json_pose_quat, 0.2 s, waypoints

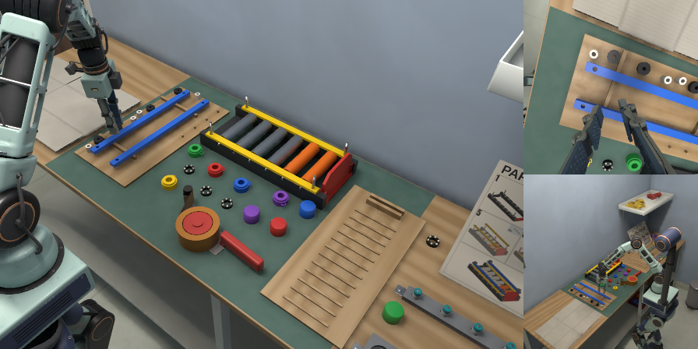R 462 275 116, 6 -1 -100, 82 57 4, 30. Base. Camera -100 -663 924, 57 42 -70, 61 -79 2
{"arm": {"position": [0.462, 0.275, 0.116], "rotation": [0.028, 0.463, 0.886, 0.011], "gripper": 0.030}, "base": [0.000, 0.000, 0.000]}

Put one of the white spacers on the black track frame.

{"arm": {"position": [0.409, 0.342, 0.086], "rotation": [0.005, 0.419, 0.908, 0.004]}}
